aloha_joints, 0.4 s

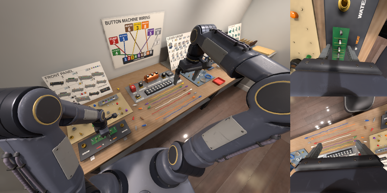R joints 25 2 19 82 -21 93 -8, 381 -367 355, 0 0 -100, 0 100 0, 110. L joints -41 37 -34 124 -4 29 119, 358 145 46, -1 4 -100, -97 -24 0, 53. Torso joints 494. Base. Camera 46 -25 705, 62 -20 -75, -31 -95 0
[-0.724, 0.647, -0.598, 2.165, -0.061, 0.510, 2.076, 0.49, 0.439, 0.035, 0.326, 1.432, -0.359, 1.631, -0.143, 1.00, 0.494, 0.000, 0.000, 0.000]

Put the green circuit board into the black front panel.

[-0.768, 0.595, -0.626, 2.165, -0.074, 0.568, 2.089, 0.49, 0.439, 0.034, 0.326, 1.432, -0.358, 1.632, -0.143, 1.00, 0.494, 0.000, 0.000, -0.001]
